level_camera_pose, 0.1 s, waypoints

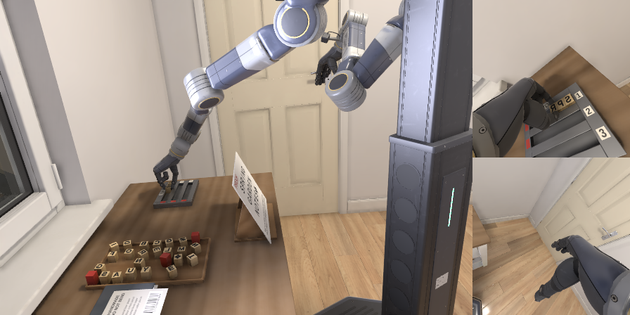R 327 216 1304, 0 100 0, -46 0 89, 96, tips 15 -12 123, 21 106 124, 4 106 125, -13 107 122, -28 104 102. L -310 515 1168, 0 100 0, 100 0 -3, 6, tips 15 -32 124, 15 -62 125, 7 -45 63, -10 -42 56, -22 -41 51. Base. Camera 550, -4 34 94, 99 10 0
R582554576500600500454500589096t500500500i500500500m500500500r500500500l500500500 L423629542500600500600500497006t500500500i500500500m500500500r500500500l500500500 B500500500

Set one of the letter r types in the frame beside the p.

L423629543499600501600501497000t501486495i502514495l501500500
